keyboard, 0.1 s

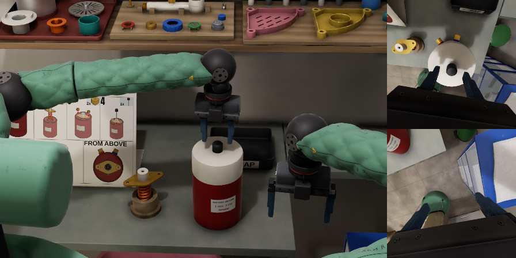R 214 910 984, 0 100 0, 99 0 -17, 110. L 45 913 1279, 0 100 0, 99 0 -17, 55. Camera 1182, -1 57 82, 100 2 0

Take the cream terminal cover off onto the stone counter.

L> f8
